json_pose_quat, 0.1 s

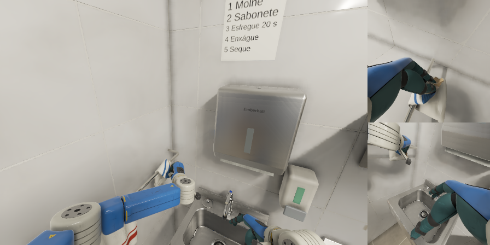R 487 -181 1141, 8 45 -89, 99 -10 4, 96, tips 15 -12 123, 21 106 124, 4 106 125. L 770 56 1178, 54 44 -71, -82 10 -56, 0, tips 14 -39 125, 22 -51 126, 4 -51 125. Base. Head 0 21. Camera 147 -1 1693, 94 0 -35, 0 -100 0
{"right": {"position": [0.487, -0.181, 1.141], "rotation": [0.143, -0.719, -0.655, -0.186], "gripper": 0.096, "thumb": [0.015, -0.012, 0.123], "index": [0.021, 0.106, 0.124], "middle": [0.004, 0.106, 0.125]}, "left": {"position": [0.770, 0.056, 1.178], "rotation": [0.375, -0.669, 0.640, -0.046], "gripper": 0.000, "thumb": [0.014, -0.039, 0.125], "index": [0.022, -0.051, 0.126], "middle": [0.004, -0.051, 0.125]}, "base": [0.000, 0.000, 0.000], "head": [-0.001, 0.360]}

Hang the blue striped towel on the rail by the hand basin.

{"left": {"thumb": [0.019, -0.077, 0.106], "index": [0.018, -0.026, 0.113], "middle": [0.005, -0.040, 0.119]}}
